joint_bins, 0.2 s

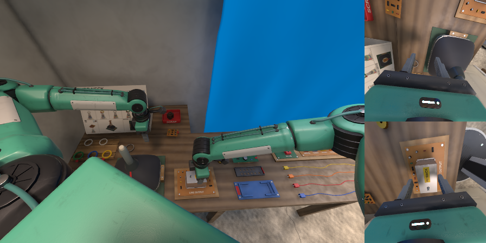R joints 91 -2 -120 106 81 -61 -14, 387 93 100, 1 0 -100, -83 -56 -1, 67. L joints 84 79 -101 128 78 -78 -10, 414 382 189, 0 1 -100, -86 -51 -1, 52. Torso joints 686. Base. Camera 125 40 727, 61 31 -73, 46 -89 0

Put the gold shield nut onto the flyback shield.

133 139 128 120 140 130 55 138 128 128 128 128 128 128 128 120 129 128 128 128
